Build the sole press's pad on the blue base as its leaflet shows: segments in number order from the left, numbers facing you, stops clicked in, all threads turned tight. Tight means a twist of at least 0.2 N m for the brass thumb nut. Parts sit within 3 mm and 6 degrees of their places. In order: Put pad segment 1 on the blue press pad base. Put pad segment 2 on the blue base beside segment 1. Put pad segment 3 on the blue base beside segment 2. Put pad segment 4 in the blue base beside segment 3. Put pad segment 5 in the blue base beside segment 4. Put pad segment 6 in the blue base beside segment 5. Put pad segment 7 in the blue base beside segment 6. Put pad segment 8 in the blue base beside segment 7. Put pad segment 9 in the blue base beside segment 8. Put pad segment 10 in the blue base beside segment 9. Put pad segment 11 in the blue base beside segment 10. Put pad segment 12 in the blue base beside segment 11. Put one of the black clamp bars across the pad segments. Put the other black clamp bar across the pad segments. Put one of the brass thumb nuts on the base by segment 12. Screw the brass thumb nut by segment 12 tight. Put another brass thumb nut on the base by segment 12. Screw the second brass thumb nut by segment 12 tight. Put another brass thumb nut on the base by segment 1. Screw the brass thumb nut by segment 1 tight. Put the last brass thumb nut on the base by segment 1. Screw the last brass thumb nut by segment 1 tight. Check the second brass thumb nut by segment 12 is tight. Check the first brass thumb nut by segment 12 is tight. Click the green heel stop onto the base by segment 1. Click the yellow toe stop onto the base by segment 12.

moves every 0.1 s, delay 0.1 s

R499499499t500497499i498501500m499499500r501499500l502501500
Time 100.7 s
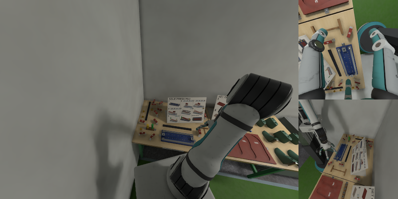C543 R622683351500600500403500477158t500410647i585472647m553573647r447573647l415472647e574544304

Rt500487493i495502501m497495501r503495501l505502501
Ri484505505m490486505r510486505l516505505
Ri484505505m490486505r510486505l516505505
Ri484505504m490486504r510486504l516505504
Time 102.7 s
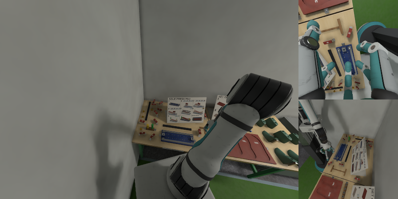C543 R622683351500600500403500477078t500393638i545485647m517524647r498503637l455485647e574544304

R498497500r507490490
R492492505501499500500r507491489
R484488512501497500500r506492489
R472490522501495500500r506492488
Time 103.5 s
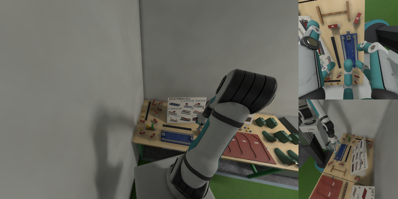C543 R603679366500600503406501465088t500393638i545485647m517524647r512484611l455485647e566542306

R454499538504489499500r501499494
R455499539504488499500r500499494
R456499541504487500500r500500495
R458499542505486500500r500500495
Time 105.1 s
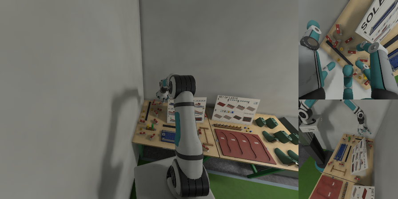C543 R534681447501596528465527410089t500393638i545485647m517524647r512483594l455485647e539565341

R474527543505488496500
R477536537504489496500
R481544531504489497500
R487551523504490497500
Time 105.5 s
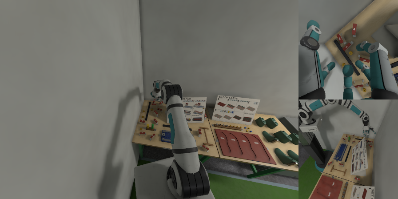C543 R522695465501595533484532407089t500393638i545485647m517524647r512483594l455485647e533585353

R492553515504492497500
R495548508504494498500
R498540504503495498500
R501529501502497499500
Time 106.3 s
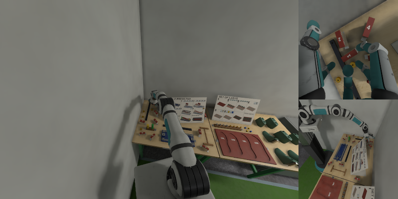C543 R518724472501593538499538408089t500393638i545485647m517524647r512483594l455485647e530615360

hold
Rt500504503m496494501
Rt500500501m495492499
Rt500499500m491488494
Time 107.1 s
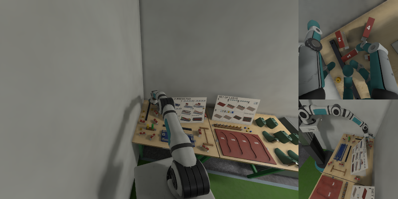C543 R518724472501592538499538408076t500393638i545485647m505508640r512483594l455485647e530615360

Rm493490490
Rm493490490
Rm493491489
Rm494491489
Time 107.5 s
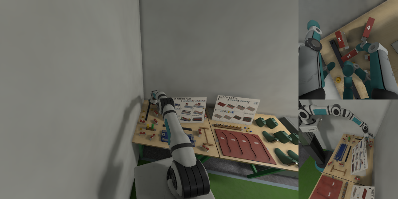C543 R518724472501592538499538408073t500393638i545485647m497496629r512483594l455485647e530615360

Rm494492488
Rm496494489
hold
Rm498497494r500501501
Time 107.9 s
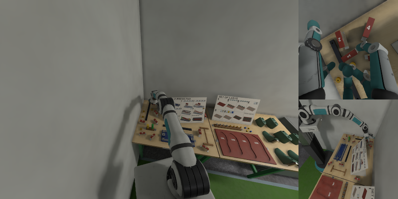C543 R518724472501592538499538408080t500393638i545485647m492488618r512482591l455485647e530615360

R502498499
hold
hold
R501501498
R502510497
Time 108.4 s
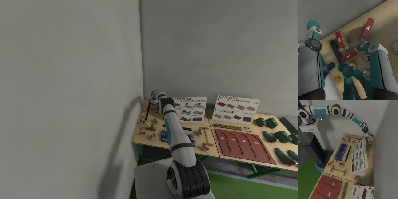C543 R519723472501592538499538408080t500393638i545485647m491488617r513482591l455485647e531615360

R503520497
R503522498
R502517498
R501509498
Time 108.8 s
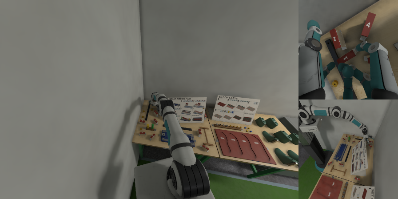C543 R519731471501593538499538407080t500393638i545485647m491488617r513482591l455485647e531621360

hold
hold
hold
Ri491504501l509504501
hold
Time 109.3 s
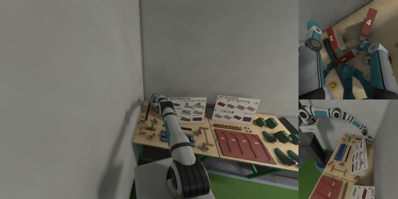C543 R520733471501592538499538408080t500393638i545485647m491488617r513482591l455485647e531623360

Ri490504500l510504500
Ri492503499l508503499
Rl513503497
Rl513503497
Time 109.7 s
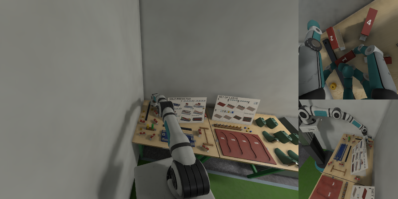C543 R519733471501592538499538408080t500393638i535489647m491488617r513482591l464489648e531623360

Ri493501499l514503496
Ri489501498l515503495
Ri485501496l514501495
Ri484500495
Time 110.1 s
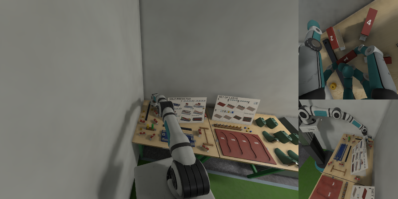C543 R519733471501592538499538408080t500393638i536490648m491488617r513482591l469491647e531623360

Ri483499495l513498495
Rl513497495
R500497499
R500487498500501500500
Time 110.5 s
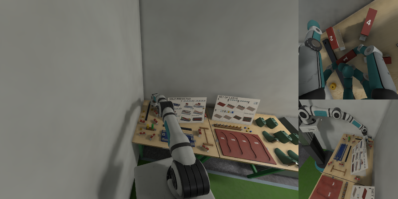C543 R520733471501592538499538408080t500393638i535488648m491488617r513482591l468489647e531623360

R501475496499504501500
R503465485498508502500
R506461472497513502500
R508465460496518502500
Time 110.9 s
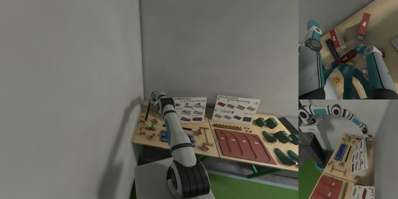C543 R520725468502593537492537407080t500393638i534488648m491488617r513482591l468488647e531611359

R509475451495521502500
R510484446495523502500
R511490444495525502500
R512494443495527501500
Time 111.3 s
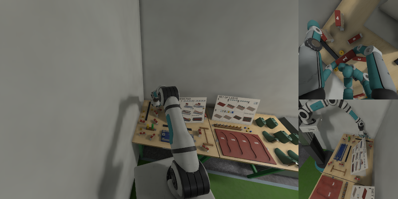C543 R524713448509595530463531412080t500393638i534487648m491488617r513482591l468488647e530587353

R511496444495528500500
R511496445496529499500
R512496445497529499500
R513496445498529498500
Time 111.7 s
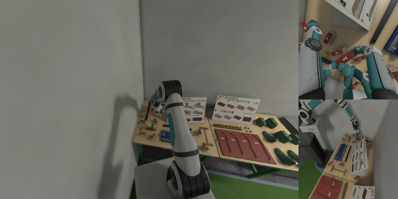C543 R529712424518597519430526433080t500393638i534487648m491488617r513482591l468488647e529574346

R513496445498529497500
R514496445499528496500
R516495445500527495500
R519494448500525495500
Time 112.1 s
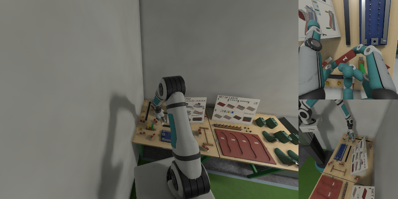C543 R534710400527596507410528468080t500393638i534487648m491488617r513482591l468487647e529565340

R522495453500523496500
R522505462500519496500
R519517472501514496500
R513529482501512496500
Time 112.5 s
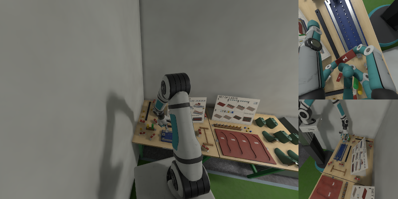C543 R543709380534594498406534500080t500393638i534487648m491488617r513482591l468487647e530560336

R508535490501511497500
R504529496500507498500
R501519498500503499500
R500509498
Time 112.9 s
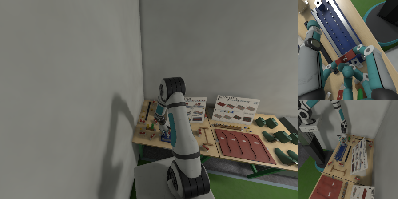C543 R547723374538592493409538515080t500393638i534488648m491488617r513482591l468487647e530569344

R501502499
hold
hold
hold
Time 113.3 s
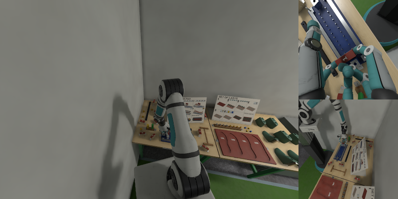C543 R547726374538592493409539516080t500393638i534488648m491488617r513482591l468488647e529572345

R500499500
R499501501501501501500
R498503501
R498503502501501501500
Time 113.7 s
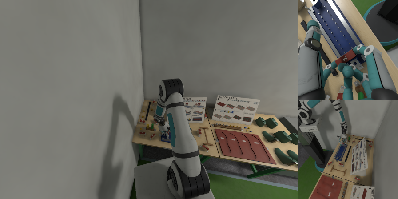C543 R547726375537593494409538517080t500393638i534488648m491488617r513482591l468488647e529572345

R498503502501501501500
R500503500
R500503499
R500503499
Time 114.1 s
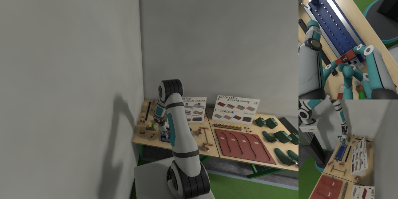C543 R546728376536593494409537518080t500393638i534487648m491488617r513482591l467487647e529573346

R501505499
R501499499
hold
hold
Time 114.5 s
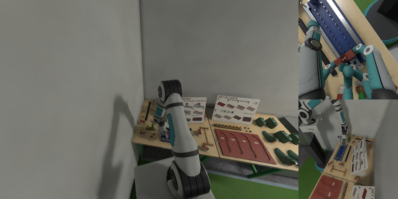C543 R546728376536593494409537518080t500393638i534486648m491488617r513482591l467486647e529574347

hold
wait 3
R501499499
R502500498500500501500
hold
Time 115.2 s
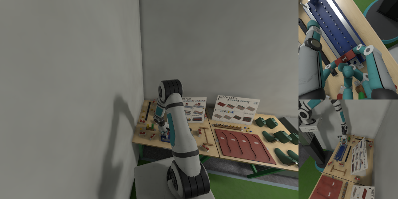C543 R546728375536593494409537518080t500393638i534487648m491488617r513482591l467487647e529574346

R502500499
R501500501
R500500502
hold
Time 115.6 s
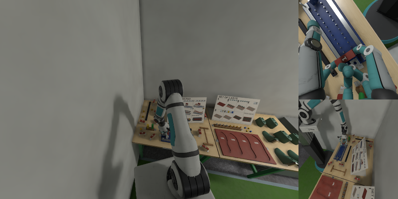C543 R546729376536593494408536518080t500393638i534487648m491488617r513482591l467487647e530574347

R500500499
R500501498
R501502498
R502503498
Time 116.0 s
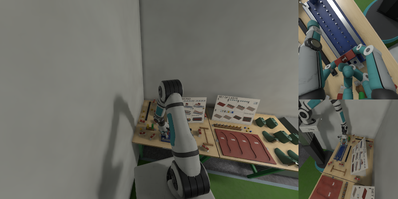C543 R545729376536593494409536518080t500393638i534487648m491488617r513482591l467486647e529574347

R501505498
R501499499
hold
hold
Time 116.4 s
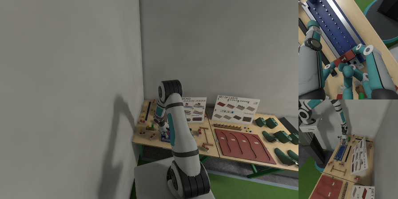C543 R546729376536593494409536518080t500393638i534487648m491488617r513482591l467486647e529574347

hold
hold
hold
R501496499
R501494499
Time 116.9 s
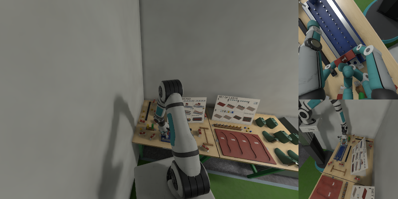C543 R546729376535593494408536518080t500393638i534487648m491488617r513482591l467486647e529574347

R501495499
hold
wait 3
R500500499
R500502498499500499500
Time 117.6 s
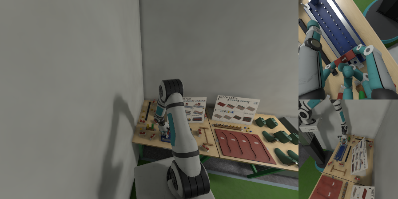C543 R546728376535593494408536518080t500393638i534487648m491488617r513482591l467486647e530573346

R500503498499499499500
R500503499
R500503499
R500504499
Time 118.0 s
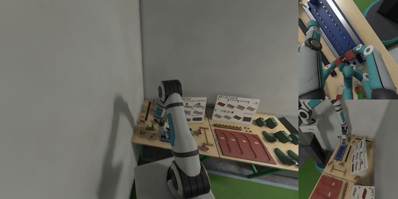C543 R546729375536593493409537517080t500393638i534487648m491488617r513482591l467486647e529574347

R500505500
R501498500
hold
hold
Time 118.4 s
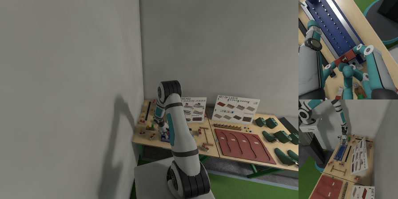C543 R545730375536593493409537517080t500393638i534487648m491488617r513482591l468487647e529575347

hold
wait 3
R501500500
R502501501
R502500500
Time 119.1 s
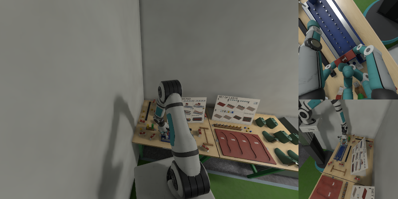C543 R545730375536593493409537517080t500393638i534487648m491488617r513482591l468487647e529575347

R501500499
R500500498
R499499498
R500499499
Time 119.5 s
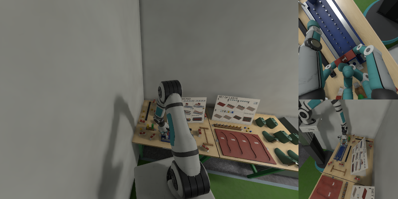C543 R546730375536593493409537517080t500393638i534487648m491488617r513482591l468487647e529575347

R500499500
R501500500
R501501500
R501503500
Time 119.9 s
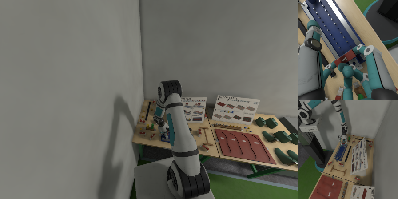C543 R545730375536593493409537517080t500393638i534487648m491488617r513482591l468487647e529575347

R501504499
R501502499
hold
hold
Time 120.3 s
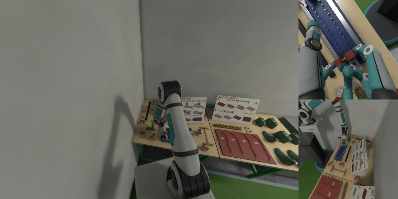C543 R545731375537593493409537517080t500393638i534486648m491488617r513482591l467487647e529576348

Ri510497500l490497500
Rl491497500
Ri510497500
R501500499i509498500l490498500
Ri503501499l495500500
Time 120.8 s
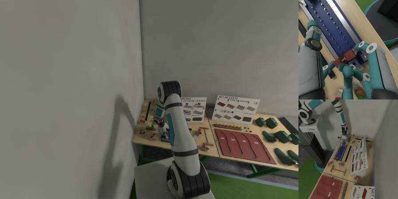C543 R545732375536593493409537517080t500393638i543483648m491488617r513482591l459484647e529577348

Rl497501500
Ri499502499l500502500
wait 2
R501487500i500501500
R501472501
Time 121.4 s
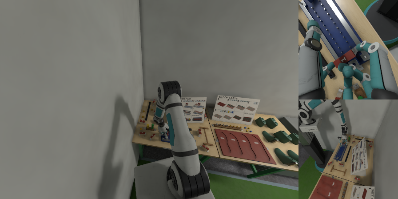C543 R545732375536593493409537517080t500393638i545485647m491488617r513482591l455485647e529577348

R502458506
R504448513
R505443519
R505443523
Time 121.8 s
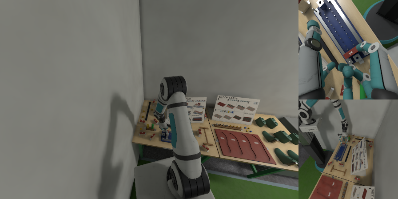C543 R546715378536593494409537517080t500393638i545485647m491488617r513482591l455485647e531564340

R505444524
R505446523
R504453520
R503464516
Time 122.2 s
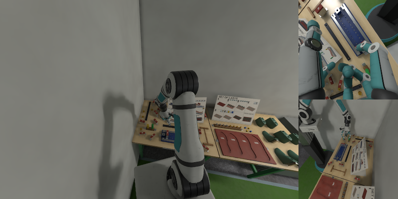C543 R548690389536593494409537517080t500393638i545486647m491488617r513482591l455485647e534553329

R503478511
R503489508
hold
R501499500
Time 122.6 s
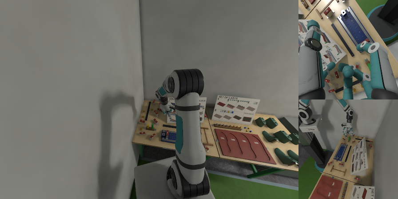C543 R549679395536593493409537517080t500393638i545486647m491488617r513482591l455485647e536550326

hold
hold
B503501500
B511504500
B522508500
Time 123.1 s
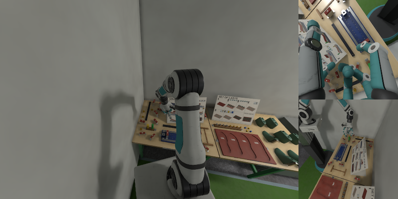C543 R549679395536593493409537517080t500393638i545486647m491488617r513482591l455485647e535550327

B532512500
B538514500
B540515500
B538514500
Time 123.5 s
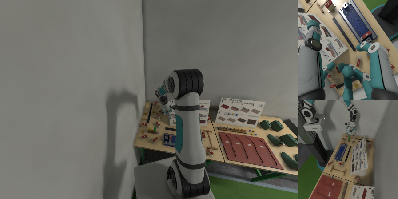C543 R549679395536593493409537517080t500393638i545486647m491488617r513482591l455485647e535550327

B532511500
B522508500
B511504500
hold
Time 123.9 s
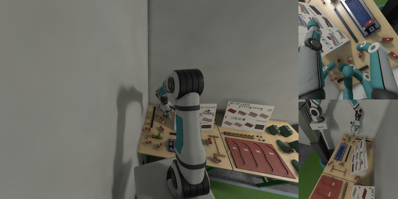C543 R549680394537593493409537517080t500393638i545486647m491488617r513482591l455485647e536550325

hold
hold
hold
hold
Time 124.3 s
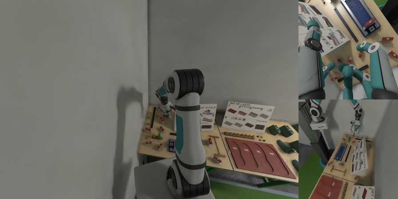C543 R549679395536593494409537517080t500393638i545486647m491488617r513482591l455485647e535550326

hold
hold
hold
R501501499
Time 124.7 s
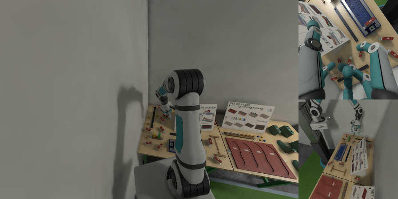C543 R549679395536593493409537517080t500393638i545486647m491488617r513482591l455485647e536550326

R501505499e500507501
R501510499e500512500
R501515499e500517500
R501519499e500520501
